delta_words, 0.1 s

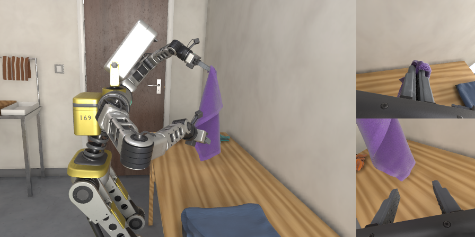R 120 371 1120, 46 47 75, 86 -1 -52, 60. L 161 78 1352, 86 47 -21, -23 0 -97, 3. Base. Camera 1363, 1 24 97, 100 -5 0

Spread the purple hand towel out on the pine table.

R left 3 up 1 near 1 L right 1 up 1 away 4 ccw 6 tipleft 1 close 2 B500500500
